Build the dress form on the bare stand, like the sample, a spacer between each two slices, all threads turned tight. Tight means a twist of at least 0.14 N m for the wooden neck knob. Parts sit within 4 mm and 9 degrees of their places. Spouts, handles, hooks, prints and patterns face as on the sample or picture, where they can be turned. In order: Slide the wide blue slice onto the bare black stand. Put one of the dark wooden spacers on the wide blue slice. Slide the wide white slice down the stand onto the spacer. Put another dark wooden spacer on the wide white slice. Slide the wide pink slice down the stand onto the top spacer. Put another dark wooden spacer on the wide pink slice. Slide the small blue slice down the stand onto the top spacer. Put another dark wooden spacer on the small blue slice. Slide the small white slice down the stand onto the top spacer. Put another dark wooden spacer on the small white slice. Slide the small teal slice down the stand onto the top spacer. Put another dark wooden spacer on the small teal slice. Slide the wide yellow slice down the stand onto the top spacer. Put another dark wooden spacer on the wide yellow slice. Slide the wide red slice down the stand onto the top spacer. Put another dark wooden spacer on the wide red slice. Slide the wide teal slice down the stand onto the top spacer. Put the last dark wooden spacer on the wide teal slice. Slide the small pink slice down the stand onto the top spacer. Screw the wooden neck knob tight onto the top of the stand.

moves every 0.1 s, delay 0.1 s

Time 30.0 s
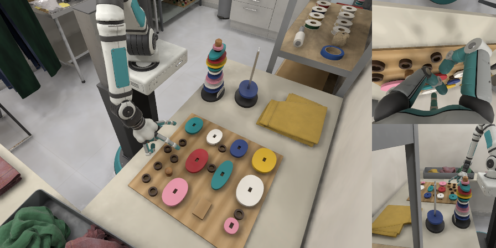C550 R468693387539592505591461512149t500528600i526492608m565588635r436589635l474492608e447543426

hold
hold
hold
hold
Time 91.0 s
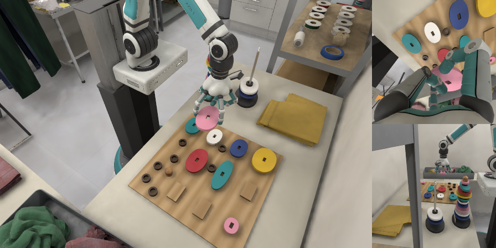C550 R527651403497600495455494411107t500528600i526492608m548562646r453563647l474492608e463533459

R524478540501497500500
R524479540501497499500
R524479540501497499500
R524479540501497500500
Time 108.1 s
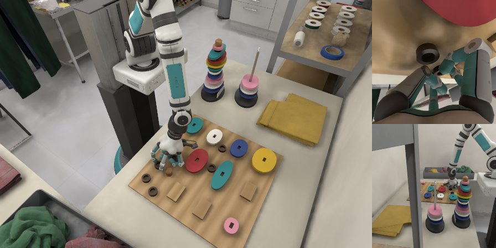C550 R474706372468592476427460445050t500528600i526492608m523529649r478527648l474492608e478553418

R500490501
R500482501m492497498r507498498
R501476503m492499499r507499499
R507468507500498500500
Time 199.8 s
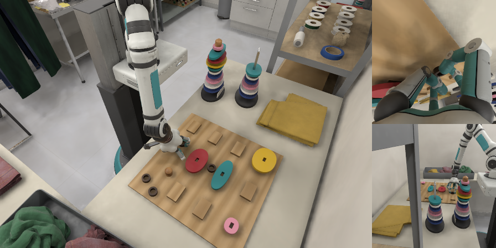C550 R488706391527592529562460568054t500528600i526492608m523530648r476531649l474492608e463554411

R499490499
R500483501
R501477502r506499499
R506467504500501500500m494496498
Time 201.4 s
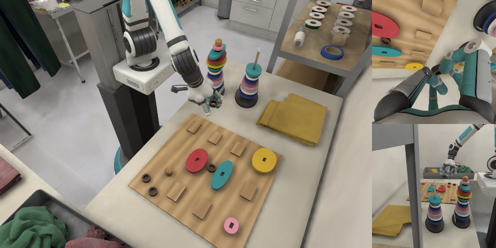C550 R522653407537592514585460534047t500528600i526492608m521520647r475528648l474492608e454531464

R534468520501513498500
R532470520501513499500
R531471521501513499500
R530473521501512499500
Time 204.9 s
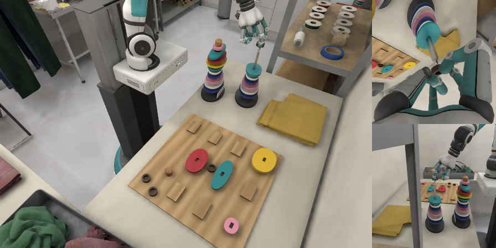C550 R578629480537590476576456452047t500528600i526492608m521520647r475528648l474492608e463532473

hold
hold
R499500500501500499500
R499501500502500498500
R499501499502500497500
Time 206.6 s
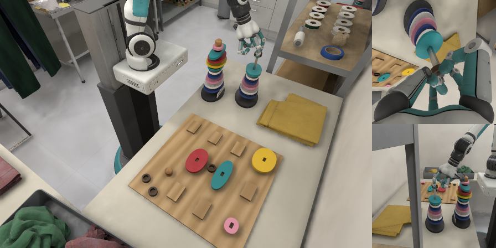C550 R578643480541589479573454450047t500528600i526492608m521520647r475528648l474492608e467533473

R499534499
R499527499
R498519499
R498512499
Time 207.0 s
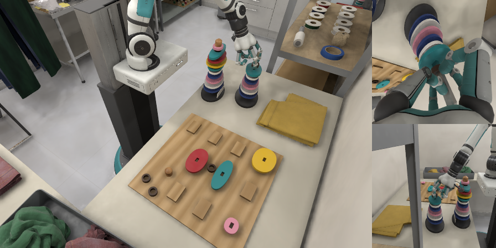C550 R578657480541589479573454450047t500528600i526492608m521520647r475528648l474492608e476535475

R498508500
hold
R499500500
hold
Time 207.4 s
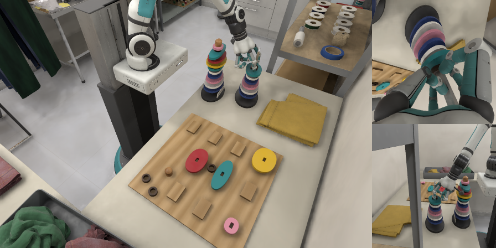C550 R578660480542589479573454450047t500528600i526492608m521520647r475528649l474492608e478536476

hold
Rm506508501r491512501
Rm510514504r490514502
Rm510514504r490514502
Rm509515503r491515501
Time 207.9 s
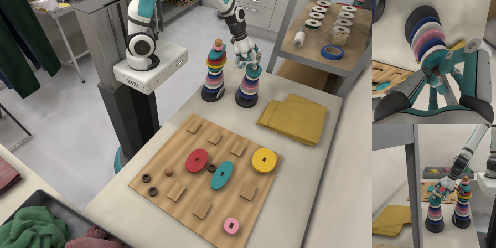C550 R578660480542589479573454450057t500528600i526492608m525525648r470535650l474492608e478536476

Rm508516501r491516499
Rm507517501r492516499
Rm508517500r491516498
R499499499m509516498r491515496
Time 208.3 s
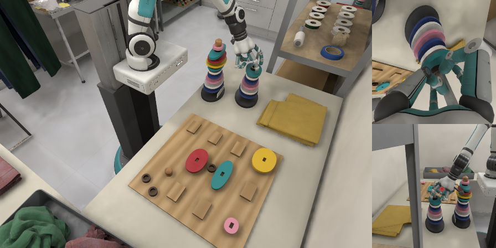C550 R578660480541589479573454450085t500528600i526492608m535544651r460553650l474492608e478536476

Rm509515497r490515495
Rm510515496r491513495
Rm510515495
Rm509513495r495506498
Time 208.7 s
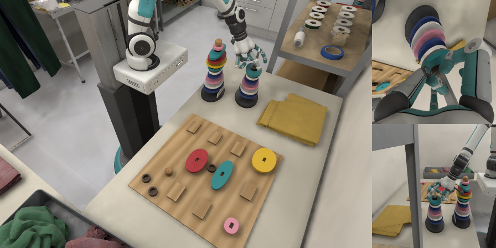C550 R578660480542589479573454450112t500528600i526492608m545562649r449570646l474492608e478536476

R499498500m507510496r496505498
R498493500m505507497r497505498
R496487501m504506498r497504498
R493480501m503505498r498503499
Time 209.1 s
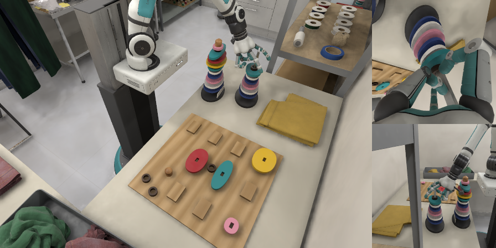C550 R578659480542589479573454450129t500528600i526492608m555575644r444577643l474492608e477536476

R491473499500502501500
R490465491500506502500
R489460481501509502500
R490462471502513503500
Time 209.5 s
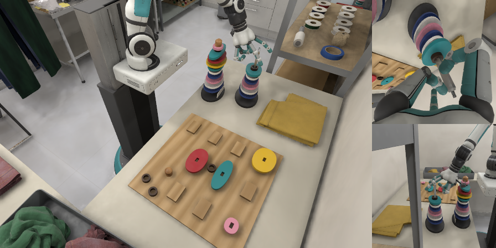C550 R575648479540589478572455447135t500528600i526492608m558580642r442580642l474492608e468533474

R492468465502516504500
R495475461503518504500
R497480458503518504500
R499486455503517504500
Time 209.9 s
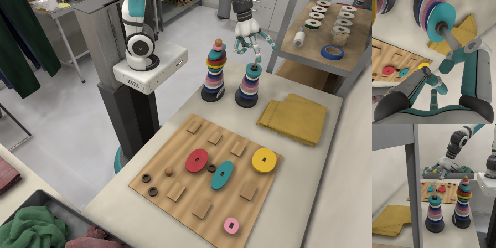C550 R571633464530592474560461430135t500528600i526492608m558580642r442580642l474492608e461532471

R501492453503517503500
R503499453503518502500
R506506454503518502500
R508512456503517503500
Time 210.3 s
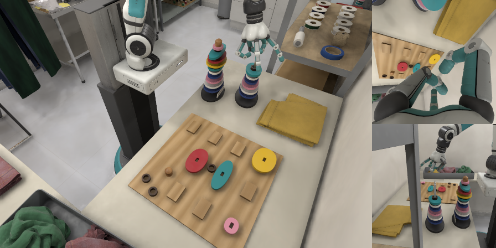C550 R571630444518595473540468414135t500528600i526492608m558580642r442580642l474492608e466533468

R510516458504517502500
R511520459504518501500
R512522461504517501500
R513524463504517501500
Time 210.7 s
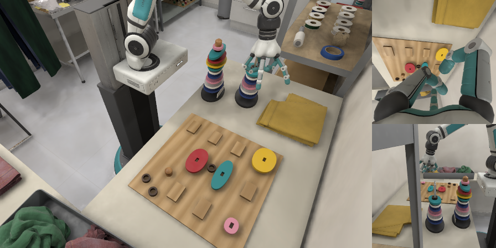C550 R576637425507597476517475405135t500528600i526492608m558580642r442580642l474492608e480537462

R512525464504517500500
R512526465504517500500
R513528466504517500500
R513530468504517499500
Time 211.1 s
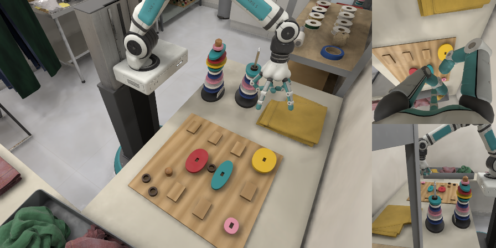C550 R582649409500598482491482402135t500528600i526492608m558580642r442580642l474492608e495545453

R512532470504517499500
R510534472504517499500
R510537475504517498500
R508540478504516498500
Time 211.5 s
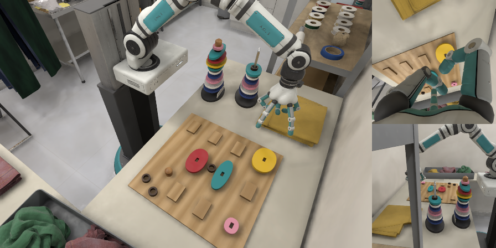C550 R587664395496599489465488407135t500528600i526492608m558580642r442580642l474492608e507557442

R506543481503514498500
R504540487502510498500
R502534493501506498500
R500524497
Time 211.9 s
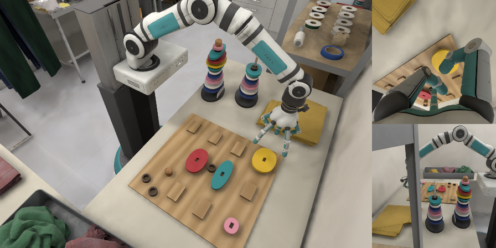C550 R591682387496600495446494416135t500528600i526492608m558580642r442580642l474492608e515571434

R499515499
R499506500
R499501500500500500500
R499499500
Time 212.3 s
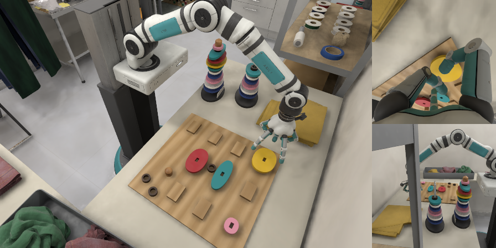C550 R591690386497600496444495417135t500528600i526492608m558580642r442580642l474492608e517575432

hold
hold
hold
hold
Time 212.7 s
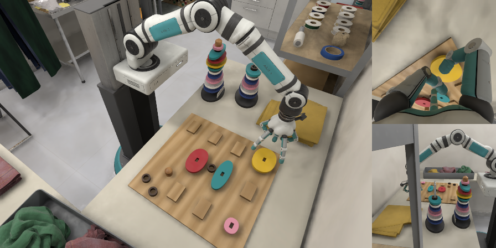C550 R591691387497600496444495417135t500528600i526492608m558580642r442580642l474492608e517575432

R499504500
R499510500
R499517500
R499519500
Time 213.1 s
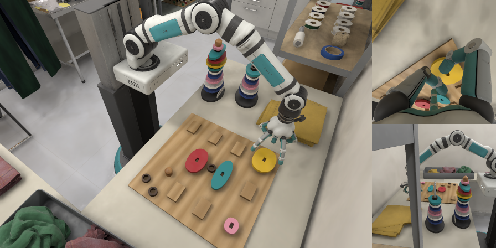C550 R591694387497600496444495417135t500528600i526492608m558580642r442580642l474492608e518576432

R498518500
R498513500
R498509500
R499506500
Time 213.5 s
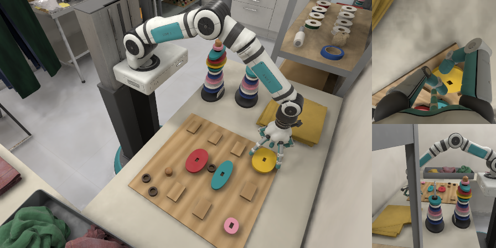C550 R591701387497600496444495417135t500528600i526492608m558580642r442580642l474492608e519581431

R499503500
hold
hold
hold
hold
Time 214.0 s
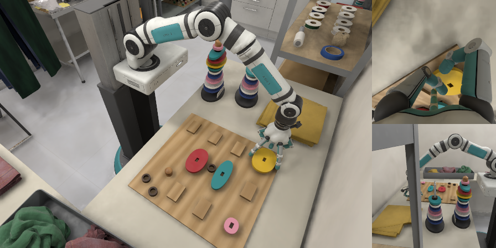C550 R591703387497600496444495417135t500528600i526492608m558580642r442580642l474492608e520582430

Rm495492504r506492504
hold
Rm495492503
Rm495494502r505493502
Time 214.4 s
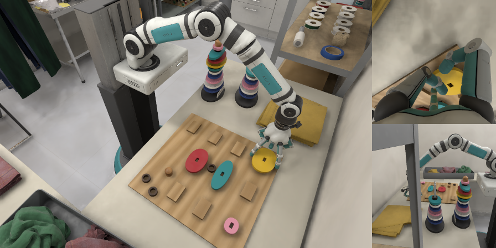C550 R591703387497600496444495417126t500528600i526492608m555574645r445574645l474492608e520582430

Rm494494502r506493503
Rm492494503r508493503
Rm489493503r511493503
Rm486493503r513494503
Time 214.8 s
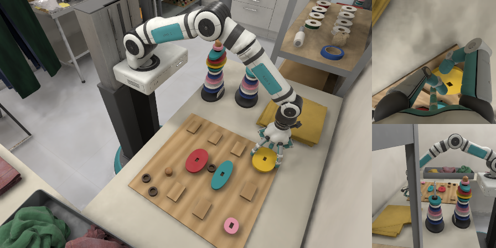C550 R591703387497600495444494417120t500528600i526492608m553570646r446569646l474492608e520582430

Rm484495503r516495503
Rm483497503r517497503
hold
hold
R499494499
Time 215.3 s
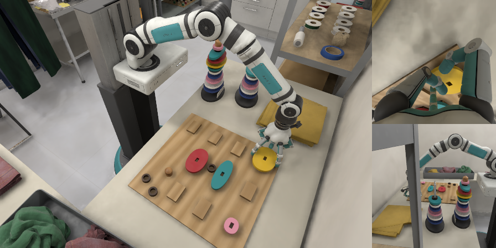C550 R591703387497600495444494417117t500528600i526492608m552568646r447568646l474492608e520582430

R499487500
R498480500
R498474502
R497466510
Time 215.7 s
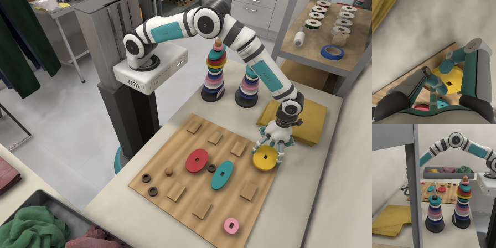C550 R591698387497600496444495417117t500528600i526492608m552568646r447568647l474492608e519579431

R496459519500499500500
R494457526500498500500
R493458531500497500500
R492460535500496500500
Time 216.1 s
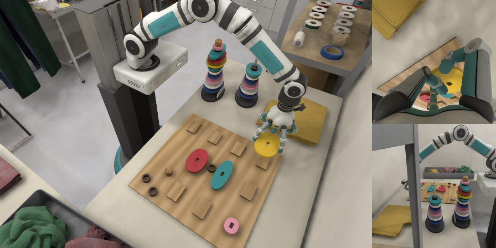C550 R590682394497600495446495416117t500528600i526492608m552568646r447568647l474492608e513567437

R492462537501495501500
R492463538501495501500
R493464539500495500500
R493465539500495500500
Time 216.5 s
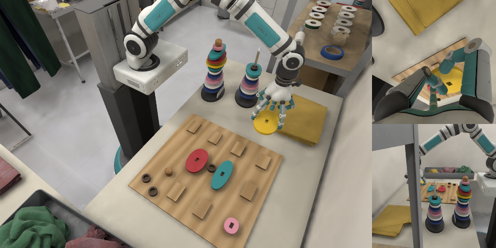C550 R587665411497600495452495413117t500528600i526492608m552568646r447568647l474492608e505554447

R493465540501494500500
R494466541501495500500
R494467541500495501500
R495468542500495501500
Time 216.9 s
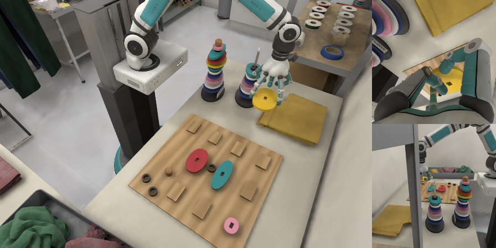C550 R585650429499600495459495409117t500528600i526492608m552568646r447568647l474492608e496545457

R495469543501495500500
R496469543501495500500
R497470543500495500500
R498472544500495500500
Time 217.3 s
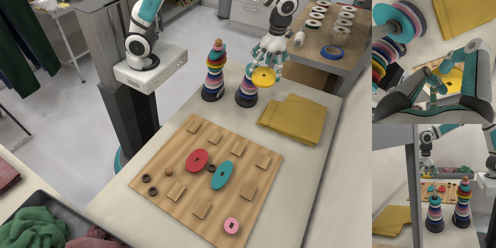C550 R583636448499600495466495406117t500528600i526492608m552568646r447568647l474492608e489540464

R499473546501495500500
R500475547501495500500
R501479548
R503486549500498501500
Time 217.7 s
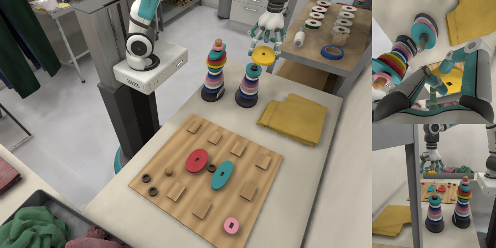C550 R584625469499600495474495404117t500528600i526492608m552568646r447568647l474492608e485538470

R505494548
R506506540
R505514529
R502516515
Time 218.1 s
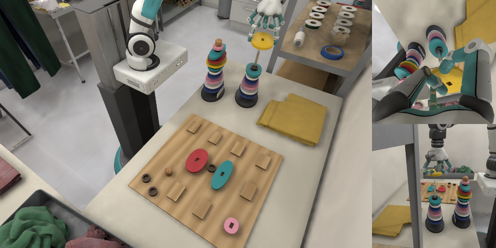C550 R586623489498600495475494403117t500528600i526492608m552568646r447568647l474492608e488540476

R500513505
R498507500
hold
hold
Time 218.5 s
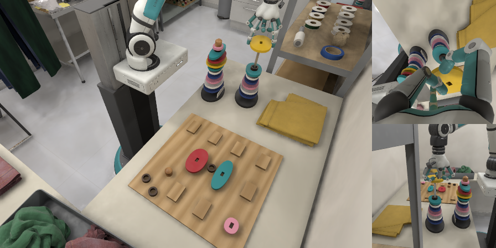C550 R587629494498600495475495403117t500528600i526492608m552568646r447568647l474492608e491541477

hold
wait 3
R498500499499500500500
R498501499497500500500
R498502499496500500500
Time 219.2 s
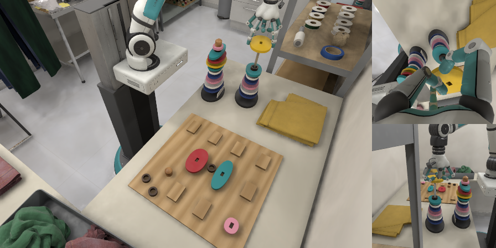C550 R587629493498600495475494403117t500528600i526492608m552568646r447568647l474492608e491541477

R498503499497500500500
R498505499
R498507499499499500500
R498509499
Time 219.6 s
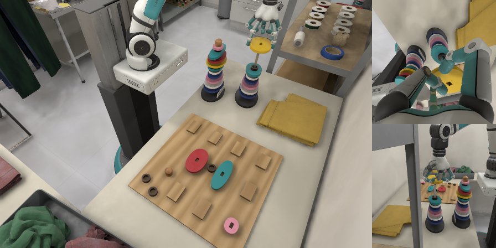C550 R587631493498600491475490404117t500528600i526492608m552568646r447568647l474492608e492542478

R498509500
R499509500
R499510500
R498514500
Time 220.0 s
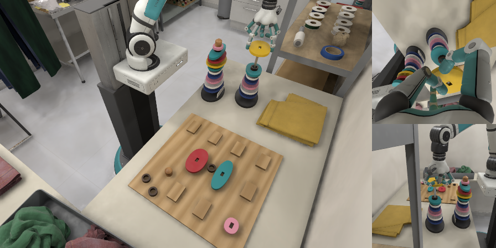C550 R587635493498599490476490403117t500528600i526492608m552568646r447568647l474492608e493543479

R498520500
R498529499
R499534499
R499530500
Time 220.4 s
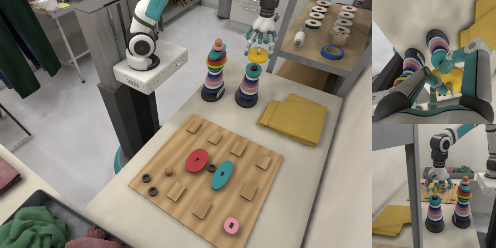C550 R587645493498599490476490403117t500528600i526492608m552568646r447568647l474492608e496544479

R498523500
R498514500
R498508499
R499503499
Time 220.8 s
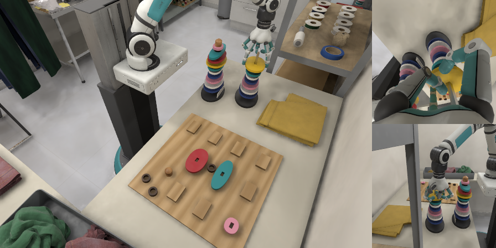C550 R587656493498599490476490403117t500528600i526492608m552568646r447568647l474492608e499547480

hold
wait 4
R498498500
hold
hold
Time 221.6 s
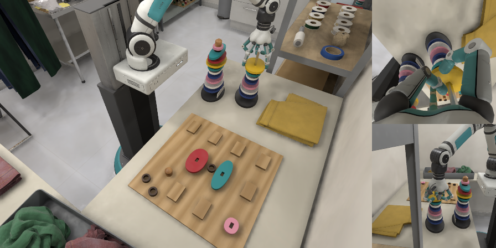C550 R587657493498599490476490403117t500528600i526492608m552568646r447568647l474492608e500547480

hold
Rm508512494r492512494
Rm510514493r490514493
Rm510514492r490514492
Rm508512492r492512492
Rm502505497r498505497
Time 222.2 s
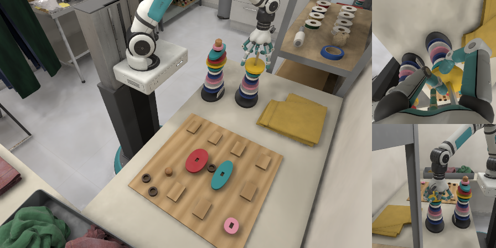C550 R587657493498599490476490403136t500528600i526492608m560579641r439579641l474492608e500547480

Rm499502500r501502500
Rm497499502r503499502
Rm498498502
hold
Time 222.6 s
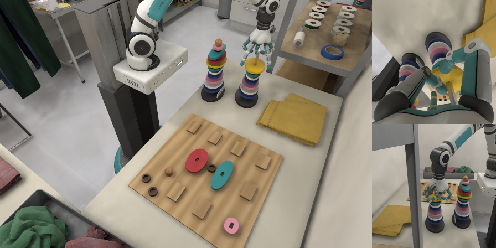C550 R587657493498599490476490403142t500528600i526492608m562584638r438584638l474492608e500547480

Rm499499501r501499501
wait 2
R499493501
R499487503
R498479504
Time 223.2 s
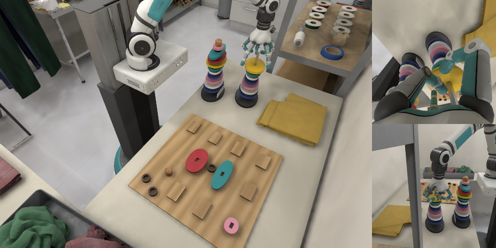C550 R587656493498599490476490403139t500528600i526492608m560583640r440583640l474492608e499547480

R497473502
R491465494500499500500
R483461484500497501500
R476465473499496501500
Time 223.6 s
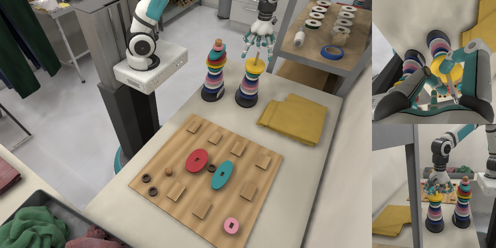C550 R586645493498599490477490403139t500528600i526492608m560583640r440583640l474492608e494543479

R473472465498495500500
R471479461498493500500
R471483460498492501500
R471487459498491501500
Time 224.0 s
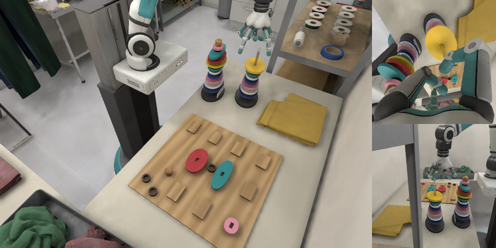C550 R574632479499599488485488402139t500528600i526492608m560583640r440583640l474492608e479536473

R470491457497491501500
R470493456497491500500
R470494457497491500500
R471496456497491500500
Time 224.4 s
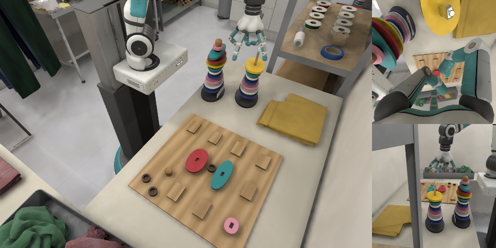C550 R562628460500599485499485401139t500528600i526492608m560583640r440583640l474492608e465532470

R471499456497491501500
R471501456497491500500
R471502456497491500500
R471503456497491500500
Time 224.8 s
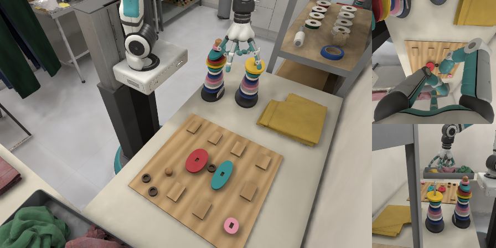C550 R549628441503598481513481403139t500528600i526492608m560583640r440583640l474492608e453531469

R471504456498491500500
R471506457498491500500
R470508457497491500500
R469509458497491499500
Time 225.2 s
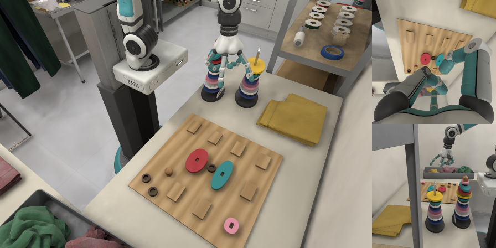C550 R536630421506598479527478406139t500528600i526492608m560583640r440583640l474492608e446531472

R469510459497491499500
R468511459497491499500
R467513460497491500500
R466514462497491500500
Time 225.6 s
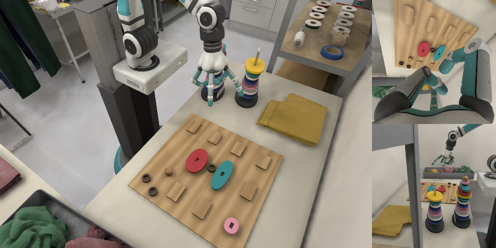C550 R523634403511597477539474412139t500528600i526492608m560583640r440583640l474492608e443532475

R466515463497491499500
R465516466498491499500
R465516468498491499500
R466516471498492499500
